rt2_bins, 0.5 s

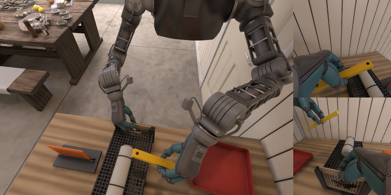R 522 -186 151, 3 55 -84, 100 -8 -2, 0, tips 15 40 123, 24 52 125, 6 53 124, -10 40 61. L 687 -51 272, -3 -56 -83, -100 0 4, 19, tips 14 -31 124, 23 -64 125, 7 -65 126, -11 -42 57. Base. Camera 802 -76 728, -60 -11 -79, -16 99 -1

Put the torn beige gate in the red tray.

0 127 128 205 128 128 128 255 128 128 128 128 128 128 128 128 128 128 129 126 128 128 128 128 128 128 245 128 128 128 128 128 128 128 128 128 128 128 128 128 128 128
